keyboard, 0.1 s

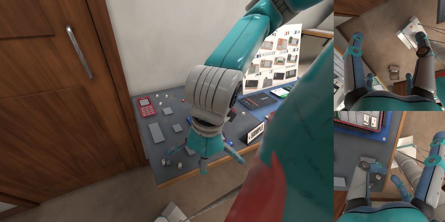R 94 318 151, 10 99 -6, -18 -5 -98, 14, tips 0 -14 111, 96 0 109, 0 13 111, -94 0 110. L -407 -35 42, 0 100 0, 71 0 71, 126, tips 0 73 123, 73 0 123, 0 -73 123, -73 0 123. Base. Head -45 43. Camera 1163, 0 68 73, 100 0 0

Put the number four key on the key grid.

R> a6 f1 s9 i1 e4 l1
